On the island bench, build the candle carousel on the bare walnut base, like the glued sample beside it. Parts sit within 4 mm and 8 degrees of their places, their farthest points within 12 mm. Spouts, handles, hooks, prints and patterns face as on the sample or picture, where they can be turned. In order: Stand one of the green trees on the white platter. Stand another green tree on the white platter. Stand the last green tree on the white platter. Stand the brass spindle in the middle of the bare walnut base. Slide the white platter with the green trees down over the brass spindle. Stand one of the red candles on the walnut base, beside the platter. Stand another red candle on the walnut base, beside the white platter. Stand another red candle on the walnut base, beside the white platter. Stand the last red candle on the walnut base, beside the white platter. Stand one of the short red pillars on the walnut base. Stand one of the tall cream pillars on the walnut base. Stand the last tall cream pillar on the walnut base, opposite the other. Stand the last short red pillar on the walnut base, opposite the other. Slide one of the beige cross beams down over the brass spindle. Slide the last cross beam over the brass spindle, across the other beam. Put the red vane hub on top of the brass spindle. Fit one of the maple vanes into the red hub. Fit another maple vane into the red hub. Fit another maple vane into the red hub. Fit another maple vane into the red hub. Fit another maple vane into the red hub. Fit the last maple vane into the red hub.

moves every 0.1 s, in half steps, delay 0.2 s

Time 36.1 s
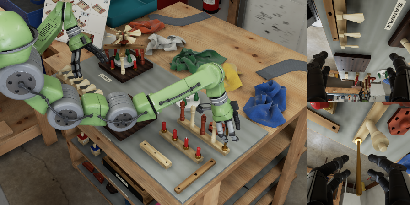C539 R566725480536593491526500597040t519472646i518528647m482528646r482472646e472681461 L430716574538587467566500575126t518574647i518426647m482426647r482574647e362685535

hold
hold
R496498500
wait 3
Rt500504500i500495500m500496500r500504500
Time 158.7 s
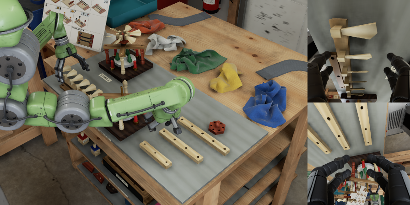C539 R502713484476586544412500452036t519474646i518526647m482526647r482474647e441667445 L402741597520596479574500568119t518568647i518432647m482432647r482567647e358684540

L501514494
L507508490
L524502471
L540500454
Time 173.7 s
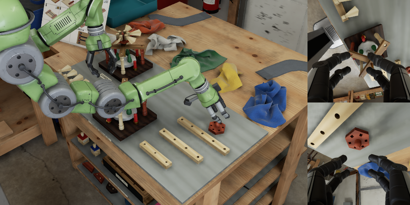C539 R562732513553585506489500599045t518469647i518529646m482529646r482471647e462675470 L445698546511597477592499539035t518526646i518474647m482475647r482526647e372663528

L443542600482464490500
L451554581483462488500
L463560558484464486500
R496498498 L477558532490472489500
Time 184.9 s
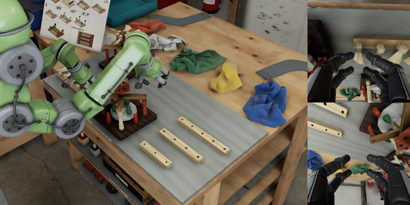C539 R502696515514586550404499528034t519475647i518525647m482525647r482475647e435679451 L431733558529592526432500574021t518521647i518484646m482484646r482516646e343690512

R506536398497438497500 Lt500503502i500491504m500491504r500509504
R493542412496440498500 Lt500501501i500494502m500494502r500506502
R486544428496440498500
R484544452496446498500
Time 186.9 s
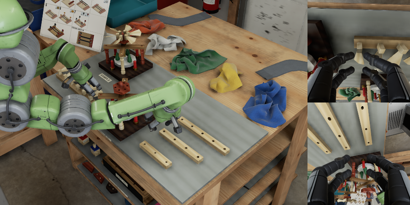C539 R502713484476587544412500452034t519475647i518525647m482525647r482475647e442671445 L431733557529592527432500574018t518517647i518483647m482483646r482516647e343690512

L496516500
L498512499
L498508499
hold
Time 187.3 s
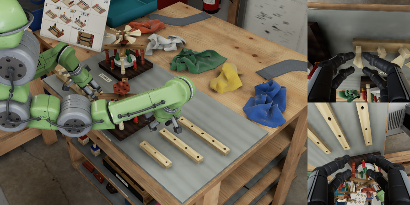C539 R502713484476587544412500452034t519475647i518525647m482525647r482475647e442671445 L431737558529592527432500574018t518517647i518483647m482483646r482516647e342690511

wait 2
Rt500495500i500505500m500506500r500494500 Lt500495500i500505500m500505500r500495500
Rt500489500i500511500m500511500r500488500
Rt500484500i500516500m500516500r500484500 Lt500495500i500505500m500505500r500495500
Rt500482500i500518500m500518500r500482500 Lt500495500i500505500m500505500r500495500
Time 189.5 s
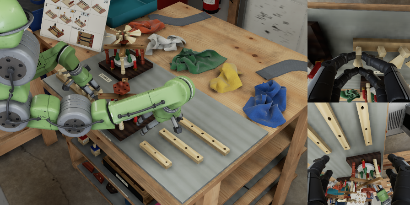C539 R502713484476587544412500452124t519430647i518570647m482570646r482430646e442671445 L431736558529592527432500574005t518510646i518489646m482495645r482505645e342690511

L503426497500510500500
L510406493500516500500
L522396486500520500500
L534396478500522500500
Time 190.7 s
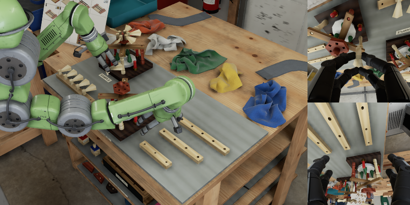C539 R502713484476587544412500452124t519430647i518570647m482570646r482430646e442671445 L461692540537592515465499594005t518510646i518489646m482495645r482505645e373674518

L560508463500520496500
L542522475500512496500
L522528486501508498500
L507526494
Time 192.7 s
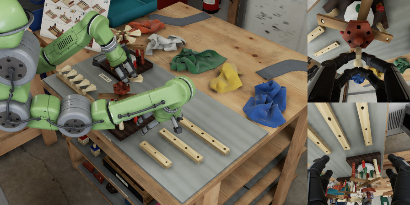C539 R502713484476587544412500452124t519430647i518570647m482570646r482430646e442671445 L476698531541591508480500598005t518510646i518489646m482495645r482505645e381675517

L496512500
L496514500
L497516501
L497518501
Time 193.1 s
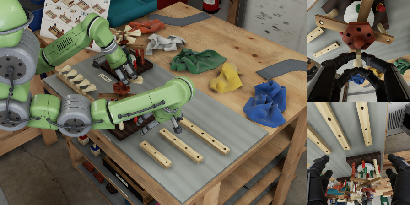C539 R502713484476587544412500452124t519430647i518570647m482570646r482430646e442670445 L476700531541591509480500598005t518510646i518489646m482495645r482505645e380676517

hold
L496506500
L494500499
L496496500
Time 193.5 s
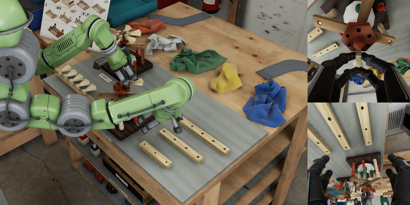C539 R502713484476587544412500452124t519430647i518570647m482570646r482430646e442670445 L476701531542591509480500598005t518510646i518489646m482495645r482505645e380676517

L496496500
hold
hold
hold
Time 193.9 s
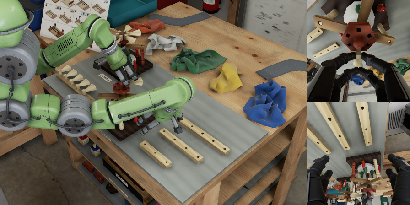C539 R502713484476587544412500452124t519430647i518570647m482570646r482430646e442670445 L476701531541591508480500598005t518510646i518489646m482495645r482505645e380676517

L496498500502498495500t500487494i500520491m500517491r500482491
L493496501503498488500t500499500i500501500m500501500r500499500
Lt500501500i500499500m500499500r500501500
L493496501t500501500i500499500m500499500r500501500
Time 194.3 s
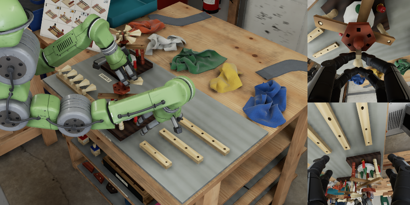C539 R502713484476587544412500452124t519430647i518570647m482570646r482430646e442670445 L476701531543590510479500598006t518510646i518488646m482495645r482505646e378677517

L494494499t500502499i500499499m500499499r500501499
L492490499t500502499i500498499m500498499r500502499
L492482499t500506499i500495499m500493500r500508500
L491474500t500505500i500496500m500492501r500509501
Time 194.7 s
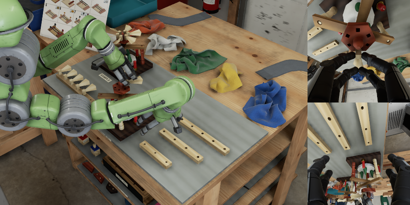C539 R502713484476587544412500452124t519430647i518570647m482570646r482430646e442670445 L475700532546588510479500598011t518512647i518486647m482493646r482507646e377678517

L482470507500510500500t500502500m500493501
L469474517500522500500t500500501i500501501m500495501
L452488529500544500500i500501500
L437506538499566502500
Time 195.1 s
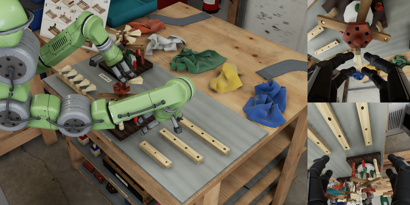C539 R502713484476587544412500452124t519430647i518570647m482570646r482430646e442670445 L473695532546588508484500599019t518517646i518482646m482485646r482515646e375676518

L426518544500580504500r500501500
L423526547501586503500
L423530545501588503500
L426534544501586503500
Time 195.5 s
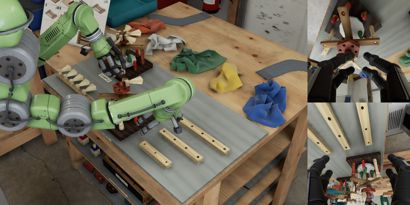C539 R502713484476587544412500452124t519430647i518570647m482570646r482430646e442670445 L462696538544589490523500597018t518517647i518483646m482483646r482516646e369676521

L427536542503586503500
L427538542504588502500
L429540541504590502500
L430544539504590500500
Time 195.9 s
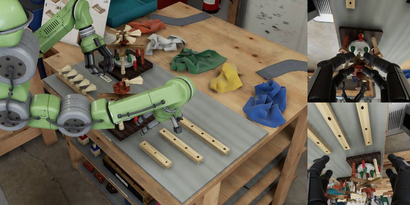C539 R502713484476587544412500452124t519430647i518570647m482570646r482430646e442670445 L446703547529590467575500566018t518517647i518483646m482483646r482517646e367672527

L431548537504588500500
L434552536504588500500
L440556533504588500500e519480517
L447558527504588500500e519496511
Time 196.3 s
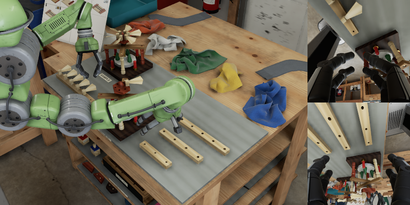C539 R502713484476587544412500452124t519430647i518570647m482570646r482430646e442670445 L431712555505590458600499509018t518517647i518483646m482483646r482517646e369662532

L457558518504584500500e516508503
L468556514504578500500
L479554508503558499500
L489546504501536498500
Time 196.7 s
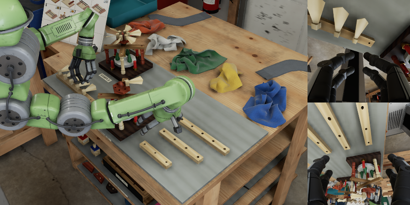C539 R502713484476587544412500452124t519430647i518570647m482570646r482430646e442670445 L419726561478592466583500444018t518517647i518483646m482483646r482517646e373660534

L496538500501516498500
L496530498
L498522499
L497514501501500498500
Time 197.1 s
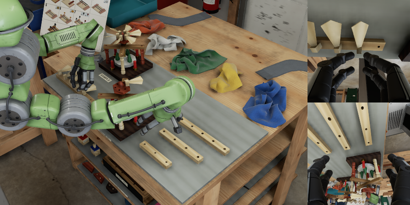C539 R502713484476587544412500452124t519430647i518570647m482570646r482430646e442670445 L417734562471592473568500427018t518517647i518483646m482483646r482517646e374663534

L498506499
hold
L498500499
hold
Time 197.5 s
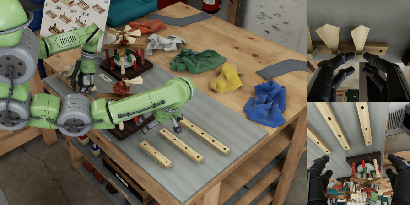C539 R502713484476587544412500452124t519430647i518570647m482570646r482430646e442670445 L417738562472592473568499427018t518517647i518483646m482483646r482517646e374665534

Lt500497500i500502500m500502500r500497500
Lt500495500i500504500m500504500r500495500
Lt500495500
Lt500495500i500504500m500505500r500495500
Li500504500m500505500r500495500
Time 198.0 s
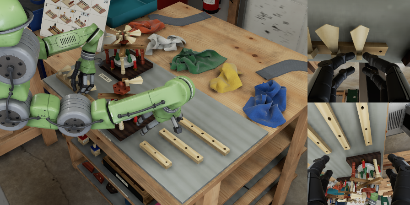C539 R502713484476587544412500452124t519430647i518570647m482570646r482430646e442670445 L417738563472592473568500427014t518515647i518484646m482484646r482515647e374665534

Lt500500499i500500501r500495500
Lt500500499m500505500r500495500
Li500500499m500505500r500495500
Li500500499m500505500r500496500
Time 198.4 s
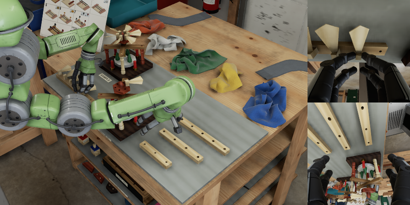C539 R502713484476587544412500452124t519430647i518570647m482570646r482430646e442670445 L417738562472592473568500427009t518512647i518486647m482490646r482509647e374665534

Lt500495498i500509497m500506497r500493497
Lt500485493i500523489m500520488r500480488
Lt500476487i500535480m500531478r500468478
Lt500474485i500536477m500534476r500466475
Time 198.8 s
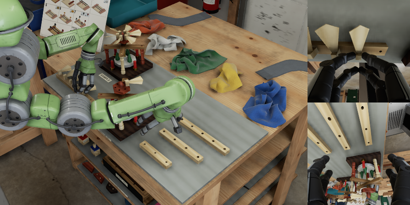C539 R502713484476587544412500452124t519430647i518570647m482570646r482430646e442670445 L417738562472592473568500427010t518512646i518486647m482493647r482506647e374665534

L498492499m500533477r500467476
L498486499i500535478
L498480499
L498476499r500467477
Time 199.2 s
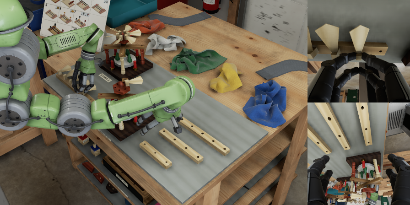C539 R502713484476587544412500452124t519430647i518570647m482570646r482430646e442670445 L417737562472592473568499427005t518511646i518489646m482495645r482504645e374665534

L513462501500498500500
L532448501500492500500
L561438501500486500500
L583438495500480500500
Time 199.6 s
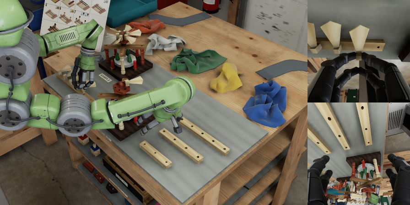C539 R502713484476587544412500452124t519430647i518570647m482570646r482430646e442670445 L418732563472592473568500427005t518510646i518489646m482495645r482504645e374662534

L596438490501478498500
L599440483501478498500
L599442474501476498500
L597442468501476498500
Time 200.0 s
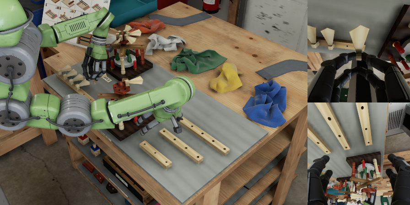C539 R502713484476587544412500452124t519430647i518570647m482570646r482430646e442670445 L434720562475592470577500436005t518510646i518489646m482495645r482504645e385655538

L593440458501476498500
L588440449502478496500
L578440438502478496500
L561444431502476496500
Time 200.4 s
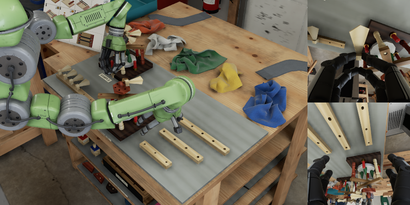C539 R502713484476587544412500452124t519430647i518570647m482570646r482430646e442670445 L455708556481592467586500450005t518510646i518489646m482495645r482504645e398649540

L535450426501476498500
Re504502502 L511462426501478498500e490500467
Re504504502 L487480440499484497500e473504471
L474498456498488499500
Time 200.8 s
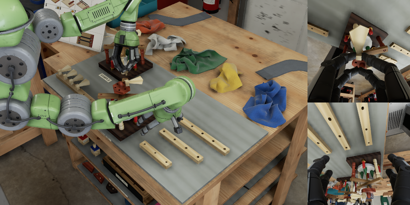C539 R503713484476587544412500452124t519430647i518570647m482570646r482430646e442670445 L469697542487593466594500465005t518510646i518489646m482495645r482504645e405647535

L477512477
L491516492
L497512501
hold
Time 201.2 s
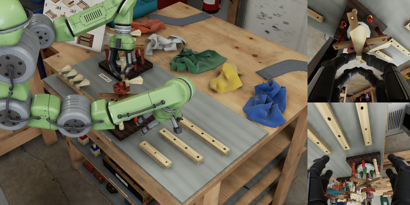C539 R502713484476587544412500452124t519430647i518570647m482570646r482430646e442671445 L466696532491593465596499474005t518510646i518489646m482495645r482504645e399650530

L497498501
hold
hold
hold
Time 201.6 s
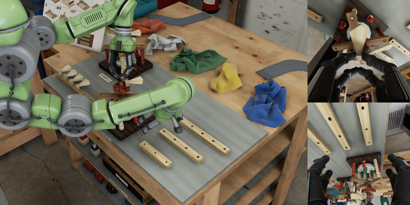C539 R503713484476587544412500452124t519430647i518570647m482570646r482430646e442671445 L467697532491593464596499473005t518510646i518489646m482495645r482504645e399650530

hold
hold
L496498500
hold
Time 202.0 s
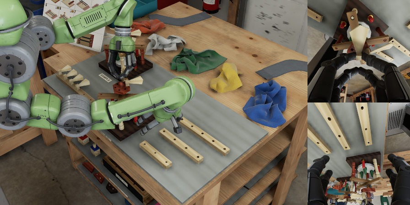C539 R502713484476587544412500452124t519430647i518570647m482570646r482430646e442671445 L466697532491593464596499473005t518510646i518489646m482495645r482504645e399650530

hold
hold
L498500499502502501500
L499502497507502503500
L501504498507502503500
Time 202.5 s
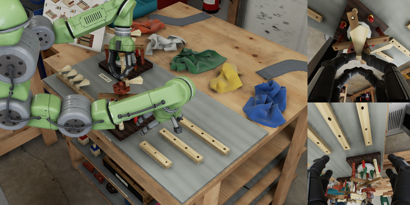C539 R502713484476587544412500452124t519430647i518570647m482570646r482430646e442671445 L466696532491593464596499473005t518510646i518489646m482495645r482504645e399650530

L499506497504502502500
L496508498
L496510500
L496510500
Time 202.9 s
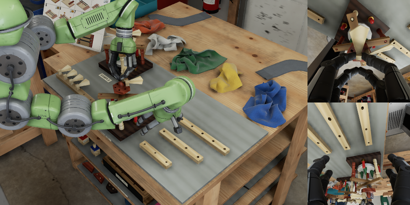C539 R502713484476587544412500452124t519430647i518570647m482570646r482430646e442671445 L467698531488594468596502472005t518510646i518489646m482495645r482504645e400649529

L496510500
L496510500
L496512500
L496512498
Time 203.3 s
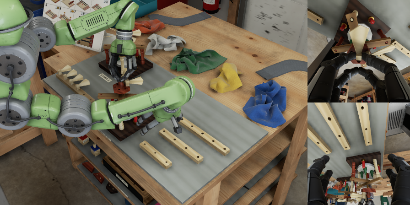C539 R502713484476587544412500452124t519430647i518570647m482570646r482430646e442671445 L467700531489594468596502472005t518510645i518489646m482495645r482504645e400651529

L496514498
L496514500
L496516500
hold
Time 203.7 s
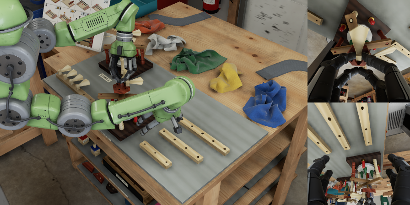C539 R502713484476587544412500452124t519430647i518570647m482570646r482430646e442671445 L467702531489594468596502472005t518510645i518489646m482495645r482504645e400653529

L495504498t500476487
L495500498
L495496498
hold
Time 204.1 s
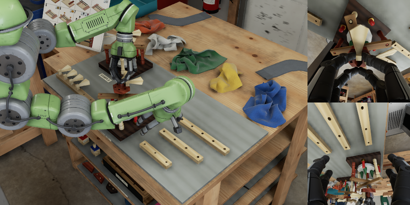C539 R502713484476587544412500452124t519430647i518570647m482570646r482430646e442671445 L467702532489594468596502472005t518510645i518489646m482495645r482504645e400653529

hold
L496498500
hold
hold
L496498498505502498500t500487494i500520491m500518491r500482490
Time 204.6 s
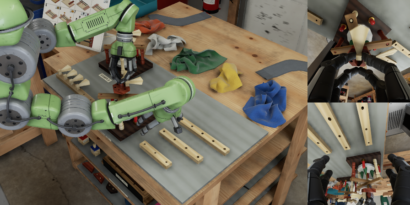C539 R502713484476587544412500452124t519430647i518570647m482570646r482430646e442671445 L467702531488594468596502472005t518510646i518489646m482495645r482504645e400652529

L495498496512504499500t500500499i500501500m500501500r500499500
Lt500501500i500499500m500499500r500501500
L496498500t500501500i500499500m500499500r500501500
L497494501t500501499i500498499m500499499r500501499
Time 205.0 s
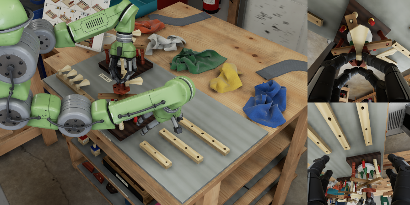C539 R502713484476587544412500452124t519430647i518570647m482570646r482430646e442671445 L467701531489595472596503471007t518511646i518489646m482494646r482505646e400652528

L497488503t500502499i500498499m500498499r500502499
L498480504t500504500i500496500m500497500r500503500
L500474504t500503500i500497500m500497500
L512468516500502500500i500499501m500494501r500505501
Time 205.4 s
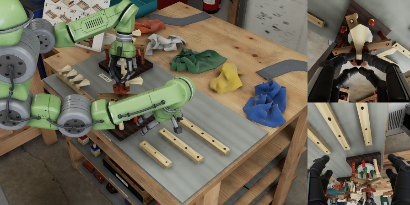C539 R502713484476587544412500452124t519430647i518570647m482570646r482430646e442671445 L467700531488596473595503470012t518514645i518486646m482492645r482508645e400651528

L527464534500504500500t500500501i500500501m500494501r500507501
L535476564498510499500i500500501m500495501
L533492589496514498500t500500501r500505500
L509512604496516498500i500499500m500498500
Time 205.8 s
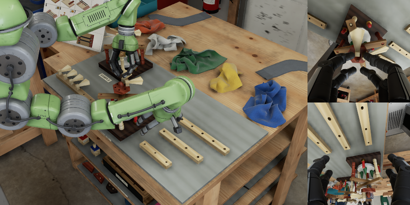C539 R502713484476587544412500452124t519430647i518570647m482570646r482430646e442671445 L471694536488595473595503468017t518517646i518484647m482486646r482513646e407643532

L477524606498516499500e508496556
L441536594498516499500e481524544
L420540578498518499500e460534532
L405544561498518499500
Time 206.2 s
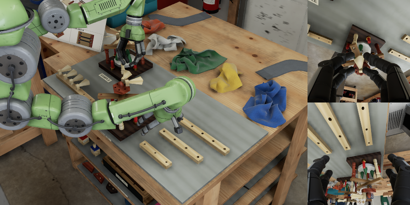C539 R503713484476587544412500452124t519430647i518570647m482570646r482430646e442671445 L472696555484595472591503459017t518517647i518483647m482484646r482517646e411639541

L398546547497518501500
L394548537497518503500e437538503
L393546529497518503500
L393548521497518503500
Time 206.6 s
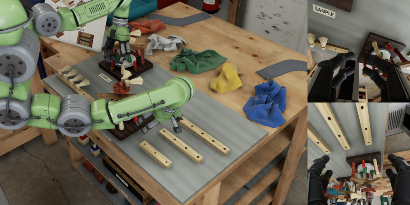C539 R502713484476587544412500452124t519430647i518570647m482570646r482430646e442671445 L452706569481594472584501446018t518517647i518483647m482483646r482517646e396648545

L391548515497518503500
L390552506497518503500
L393554501497516503500
L403554497497516503500
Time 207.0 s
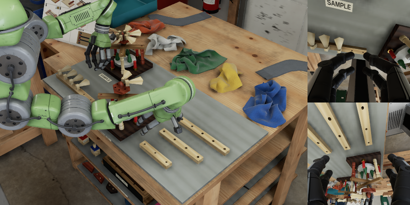C539 R502713484476587544412500452124t519430647i518570647m482570646r482430646e442671445 L433715573477593472578500437018t518517647i518483647m482483646r482517646e385653543

L420554493498516504500
L442554492499512502500
L461552494499508502500
L479542497
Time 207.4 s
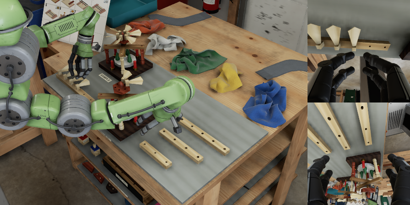C539 R502713484476587544412500452124t519430647i518570647m482570646r482430646e442671445 L413726573473593473570500429018t518517647i518483647m482483646r482517646e373659538

L492532499e501512503
L498522499e503506503
L498514499e503506503
L498506499e502504501
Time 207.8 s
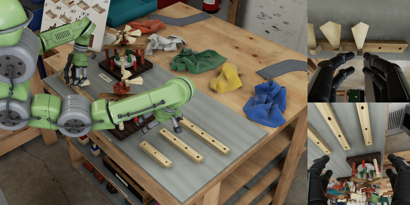C539 R502713484476587544412500452124t519430647i518570647m482570646r482430646e442671445 L408736572471592474567500426018t518517647i518483647m482483646r482517646e370664536

Le502502501
hold
hold
L498500499
hold
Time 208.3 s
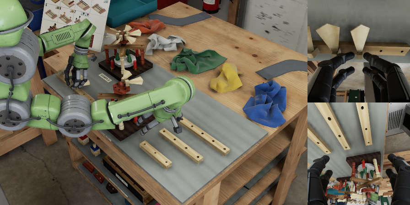C539 R502713484476587544412500452124t519430647i518570647m482570646r482430646e442671445 L408738572471592474567500426018t518517647i518483647m482483646r482517646e371665536

Lt500495500i500505500m500504500r500496500
L499500497
L499502497t500495500i500505500r500496500
L499502497498500499500t500495500i500506500m500504500r500496500
Lt501500500i500501500m500504501r500496501
Lm500504500r500496500
